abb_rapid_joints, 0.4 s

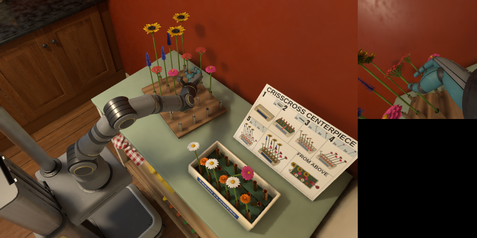R joints 25 37 18 91 111 43 -55, 665 56 220, 35 92 -17, 94 -35 3, 11, tips 12 22 105, 13 56 106, 5 37 62. Torso joints 541. Base. Camera 51 -544 1017, 39 43 -81, 74 -68 -1
MoveAbsJ [24.8,36.8,18.4,91.5,111.5,42.8,-55.1], vmax, fine, tool0;
g_MoveTo 11.4;
Set_thumb [12.3,22.5,104.7];
Set_index [12.7,56.2,105.6];
Set_middle [5.4,36.7,62.1];
Set_torso [540.6];
Set_base [0.0,0.0,0.0];

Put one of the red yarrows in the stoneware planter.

MoveAbsJ [21.7,38.8,19.5,89.4,114.9,39.7,-57.9], vmax, fine, tool0;
g_MoveTo 11.0;
Set_thumb [12.5,22.9,104.6];
Set_index [12.6,56.4,105.6];
Set_middle [5.3,36.7,61.3];
